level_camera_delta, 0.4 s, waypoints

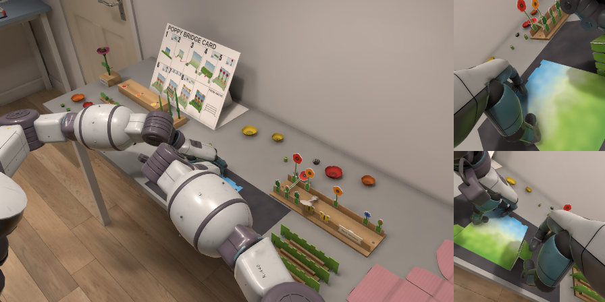R -99 837 797, 1 100 2, 72 -2 70, 9, tips 24 36 134, 27 76 135, 9 54 86. L -112 920 969, 1 100 1, -96 1 -29, 28, tips 24 -24 133, 25 -91 135, 8 -54 93. Base. Camera 922, -3 64 77, 100 4 0

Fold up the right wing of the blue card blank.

R501503501499500500525t499485504i497521505m500500507 L500505501500500501503t500500500i499494502m501500500 B500500500
